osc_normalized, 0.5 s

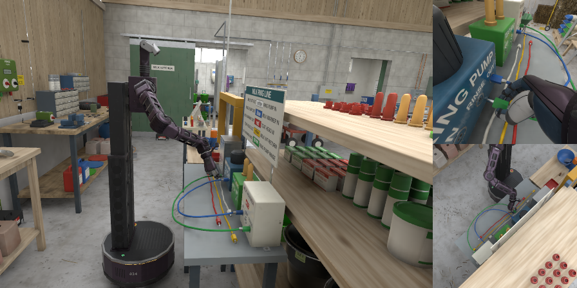R 502 -395 909, 53 19 -83, -6 -96 -26, 14, tips 13 28 103, 20 54 105, 5 55 105, -9 36 47, -18 35 42. Base. Camera 300 -1740 1431, 13 96 -24, 99 -12 6

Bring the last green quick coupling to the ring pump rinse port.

[0.067, 0.023, 0.005, 0.012, 0.077, 0.001, 1.00, 0.000, 0.000, 0.000, 0.000, 0.000, 0.000, 0.000, 0.000, 0.000, 0.000, 0.000, 0.000, 0.000, 0.000, 0.000, 0.000, 0.000, 0.000]
